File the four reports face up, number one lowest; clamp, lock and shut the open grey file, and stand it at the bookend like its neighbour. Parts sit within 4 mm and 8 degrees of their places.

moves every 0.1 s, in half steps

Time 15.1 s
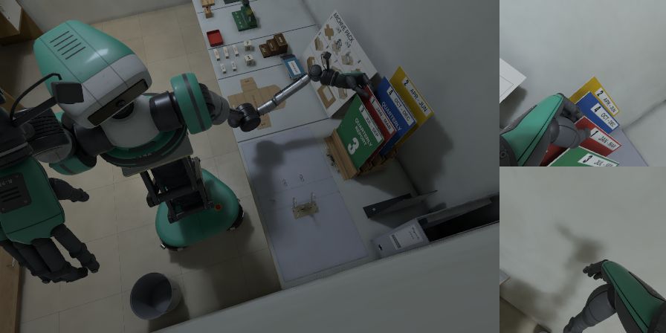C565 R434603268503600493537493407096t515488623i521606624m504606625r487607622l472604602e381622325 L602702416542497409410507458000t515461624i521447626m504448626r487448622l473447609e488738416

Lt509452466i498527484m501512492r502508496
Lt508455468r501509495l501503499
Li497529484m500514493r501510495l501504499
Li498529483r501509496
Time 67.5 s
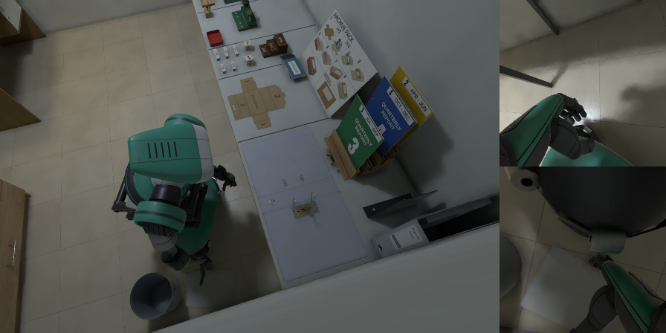C565 R410962271484560421501580560096t515464606i521630607m504630609r487631604l469625583e401833287 L453892398474591466444457429041t515481625i521425625m504425625r488425622l473423609e379822444

B537505507
B539505508
B538505508
B535504508
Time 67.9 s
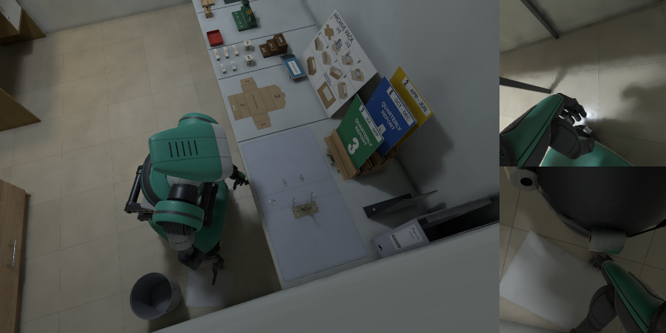C565 R428963272486560421500580561096t515464606i521630607m504630609r487631604l469625583e419833287 L468892400474590466446457428041t515481625i521425625m504425625r488425622l473423609e394822444

B530504506
B523503505
B514502503
hold
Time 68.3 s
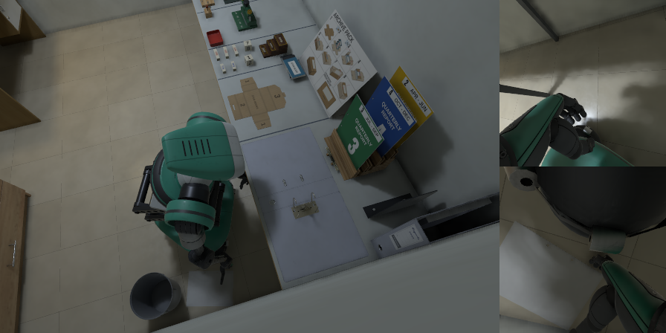C565 R438962272487560421499580560096t515464606i521630607m504630609r487631604l469625583e431833288 L477892401475590466447457427041t515481625i521425625m504425625r488425622l473423609e403822444

hold
hold
hold
hold
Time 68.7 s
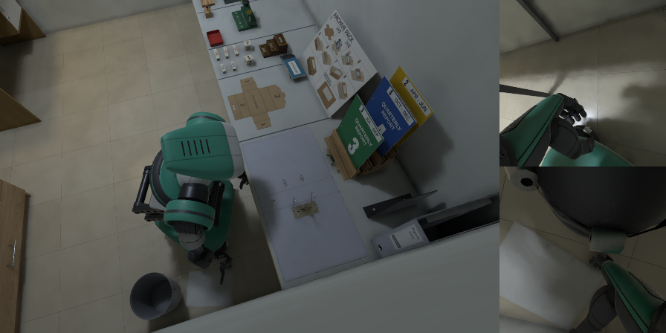C565 R438962272487560421499580560096t515464606i521630607m504630609r487631604l469625583e431833288 L476892401475590466447457427041t515481625i521425625m504425625r488425622l473423609e403822444

hold
hold
R500506498500502500500
R500510498500506500500
R498512498500508500500
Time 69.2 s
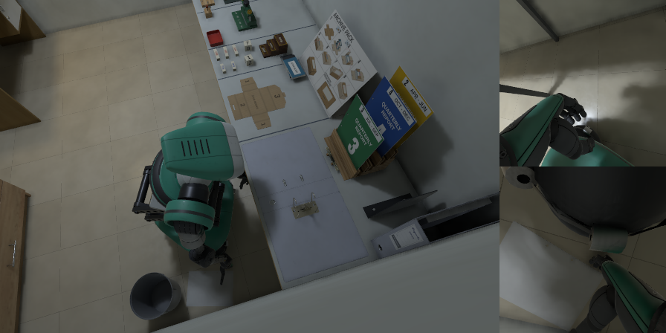C565 R438964272486560421500580560096t515464606i521630607m504630609r487631604l469625583e432834290 L476892401475590466447457427041t515481625i521425625m504425625r488425622l473423609e403822444

R497512496500508500500
hold
R500502500
hold
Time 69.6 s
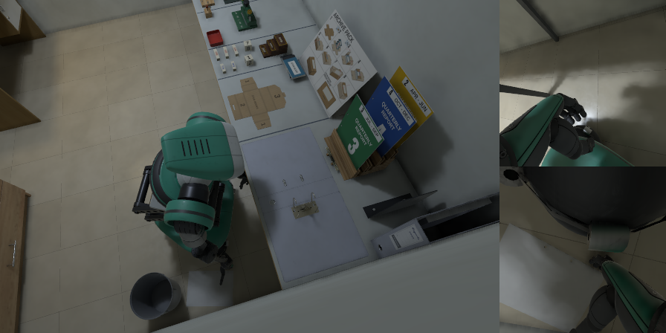C565 R438965272483560422503580560096t515464606i521630607m504630609r487631604l469625583e435835295 L476892401475590466447457427041t515481625i521425625m504425625r488425622l473423609e403822444

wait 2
R500500500
hold
R500502500
R500502500
